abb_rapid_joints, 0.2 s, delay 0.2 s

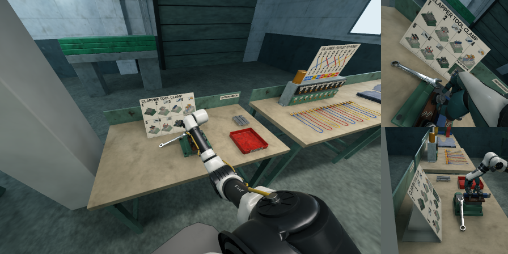R joints 31 18 81 10 -76 10, 588 -381 992, 0 0 -100, 97 -24 0, 15, tips 15 26 124, 15 68 126, 6 44 73, -10 41 64, -22 40 58. Torso joints 456. Base. Camera 64 -50 1568, 65 -41 -65, -53 -85 0
MoveAbsJ [30.7,17.9,81.5,9.8,-75.9,10.3], vmax, fine, tool0;
g_MoveTo 15.2;
Set_thumb [15.2,25.7,124.3];
Set_index [15.3,68.3,125.8];
Set_middle [6.4,43.5,73.3];
Set_ring [-9.8,40.9,64.3];
Set_little [-21.9,39.6,57.9];
Set_torso [456.1];
Set_base [0.0,0.0,0.0];

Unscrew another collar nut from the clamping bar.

MoveAbsJ [32.5,9.0,75.1,-20.5,-81.9,63.8], vmax, fine, tool0;
g_MoveTo 15.3;
Set_thumb [15.1,25.1,124.3];
Set_index [15.2,67.9,125.8];
Set_middle [6.3,43.5,74.3];
Set_ring [-9.8,40.9,66.2];
Set_little [-21.3,38.7,59.4];
